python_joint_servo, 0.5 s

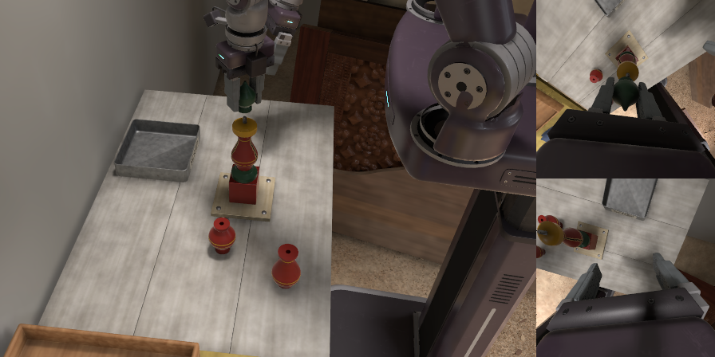R joints 11 -3 71 92 68 13 73, 401 -206 262, 30 16 -94, 50 -87 1, 91. L joints -32 28 32 89 0 30 165, 404 -23 278, 2 -1 -100, -72 -69 -1, 40. Torso joints 843. Base. Camera 240 806 889, 9 -71 -70, -99 -17 4
right.servo_j([0.187, -0.055, 1.232, 1.605, 1.192, 0.234, 1.278])
right.gripper.move(0.091)
left.servo_j([-0.550, 0.492, 0.551, 1.560, -0.002, 0.521, 2.883])
left.gripper.move(0.040)
torso.move(0.843)
base.move(0.000, 0.000, 0.000)

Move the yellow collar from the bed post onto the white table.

right.servo_j([-0.196, 0.011, 1.212, 1.557, 1.249, 0.200, 1.327])
right.gripper.move(0.086)
left.servo_j([-0.317, 0.400, 0.599, 1.636, -0.036, 0.347, 2.899])
left.gripper.move(0.030)
